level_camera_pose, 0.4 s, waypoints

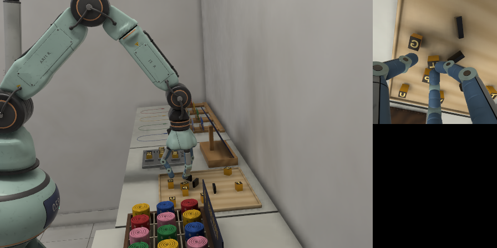R -38 468 1163, 0 100 1, 99 0 -10, 21, tips 0 -38 147, 8 4 147, -7 4 146. Base. Camera 1326, -2 25 97, 100 6 0
R490617541500600501599500490021t500500500i500500500m500500500 B500500500

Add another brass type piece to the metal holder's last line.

R500617523500600500563500422020i499500499m501500499
